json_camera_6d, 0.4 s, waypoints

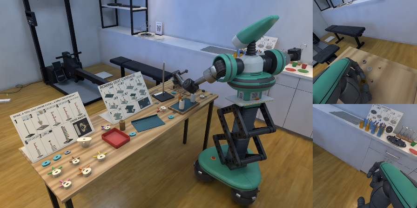R 849 -352 2201, -30 72 63, 54 -42 73, 34, tips 16 13 110, 15 80 110, 6 44 74, -10 40 66, -21 39 60. L 237 -179 2205, 33 79 52, 22 48 -85, 4, tips 18 -33 106, 18 -59 108, 6 -44 64, -10 -42 57, -21 -40 52. Base. Camera 940, 1 -87 -49
{"right": {"position": [0.849, -0.352, 2.201], "rotation": [-0.791, -0.553, 0.262, 0.535, -0.417, 0.734], "gripper": 0.034, "thumb": [0.016, 0.013, 0.110], "index": [0.015, 0.080, 0.110], "middle": [0.006, 0.044, 0.074], "ring": [-0.010, 0.040, 0.066], "little": [-0.021, 0.039, 0.060]}, "left": {"position": [0.237, -0.179, 2.205], "rotation": [0.920, -0.392, 0.013, 0.216, 0.478, -0.852], "gripper": 0.004, "thumb": [0.018, -0.033, 0.106], "index": [0.018, -0.059, 0.108], "middle": [0.006, -0.044, 0.064], "ring": [-0.010, -0.042, 0.057], "little": [-0.021, -0.040, 0.052]}, "base": [0.000, 0.000, 0.000]}

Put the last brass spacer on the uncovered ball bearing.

{"right": {"position": [0.849, -0.352, 2.201], "rotation": [-0.791, -0.553, 0.262, 0.536, -0.417, 0.734], "gripper": 0.034, "thumb": [0.016, 0.013, 0.110], "index": [0.015, 0.080, 0.110], "middle": [0.006, 0.044, 0.075], "ring": [-0.010, 0.040, 0.065], "little": [-0.021, 0.039, 0.059]}, "left": {"position": [0.242, -0.227, 2.155], "rotation": [0.942, -0.276, -0.190, -0.033, 0.488, -0.872], "gripper": 0.000, "thumb": [0.017, -0.038, 0.104], "index": [0.019, -0.053, 0.105], "middle": [0.006, -0.045, 0.063], "ring": [-0.011, -0.042, 0.056], "little": [-0.021, -0.041, 0.052]}, "base": [0.000, 0.000, 0.000]}
